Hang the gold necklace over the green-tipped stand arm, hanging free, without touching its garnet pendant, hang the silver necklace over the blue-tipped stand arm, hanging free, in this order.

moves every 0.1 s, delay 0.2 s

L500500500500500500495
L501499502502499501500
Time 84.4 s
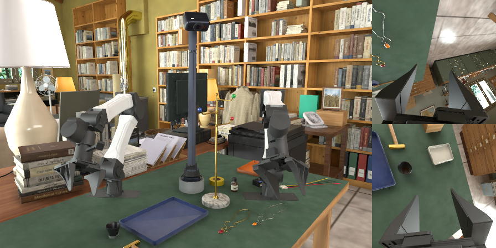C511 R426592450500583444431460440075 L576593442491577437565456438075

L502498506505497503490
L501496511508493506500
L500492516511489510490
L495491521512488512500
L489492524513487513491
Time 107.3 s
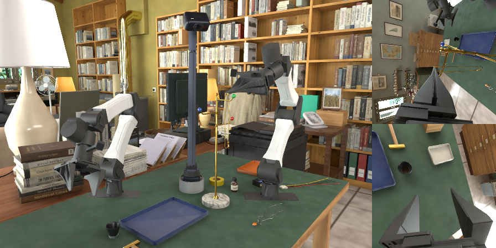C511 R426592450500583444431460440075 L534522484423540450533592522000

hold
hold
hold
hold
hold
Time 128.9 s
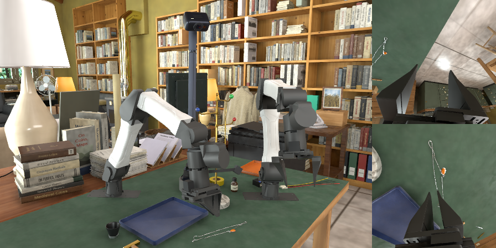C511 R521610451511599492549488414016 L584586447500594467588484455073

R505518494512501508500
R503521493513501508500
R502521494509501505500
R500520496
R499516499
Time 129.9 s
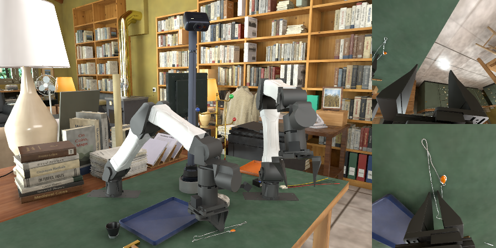C511 R524620448502600506548505412016 L584586447500594467588484455073

hold
hold
hold
hold
hold
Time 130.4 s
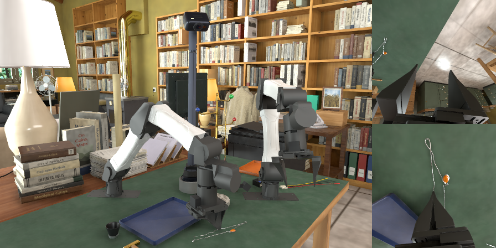C511 R523620449501600508548507412000 L584586447500594467588484455073

R500499498499500498500
R501485498497499495500
R506467494493497491500
R511450490490494487500
R513439489488491485500
R512435489488489485500
R511434490488488485500
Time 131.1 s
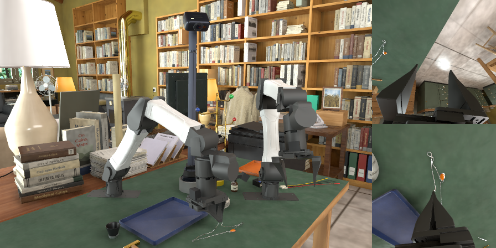C511 R525608448511599501553495416000 L584586447500594467588484455073

R509436492488488485500
R507437495488488486500
R505437497488488486500
R503435498487488486500
R500434499487488486500
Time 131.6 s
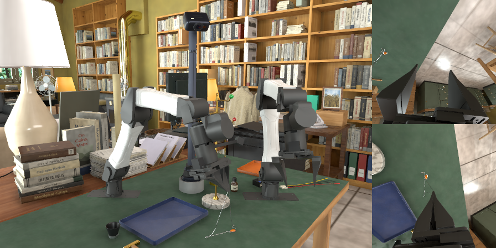C511 R530583444532594488564469430000 L584586447500594467588484455073

R498436501487489487500
R496441503488490488500
R496453504491492490500
R496466503493494493500
R497479502
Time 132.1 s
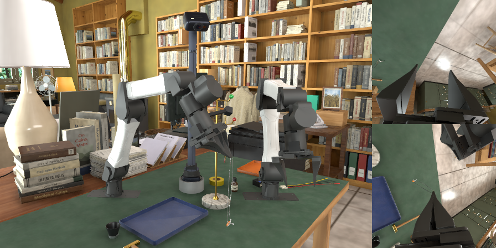C511 R530560444551584479567447448000 L584586447500594467588484455073

hold
hold
hold
R497491501
hold
